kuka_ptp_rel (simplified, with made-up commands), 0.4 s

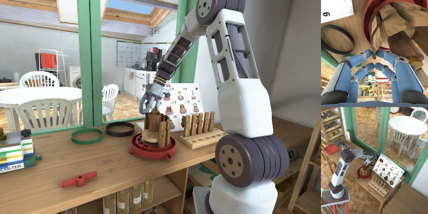R joints 65 23 103 28 61 155, 584 -423 163, 35 24 -91, -57 82 0, 8, tips 19 -13 146, 18 11 146, -18 7 146, -18 -8 146. Torso joints 427. Camera 498 414 437, 2 -96 -28, -100 -4 7

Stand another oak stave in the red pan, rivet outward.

PTP_REL {A1 -0.09, A2 -0.10, A3 -2.32, A4 -1.37, A5 3.62, A6 -1.93}
GRIP(19.3)
SET_thumb({thumb_x 0.0, thumb_y -6.0, thumb_z 0.3})
SET_index({index_x 0.0, index_y 5.7, index_z 0.2})
SET_middle({middle_x 0.0, middle_y 8.3, middle_z 1.2})
SET_ring({ring_x 0.0, ring_y -7.9, ring_z 1.3})
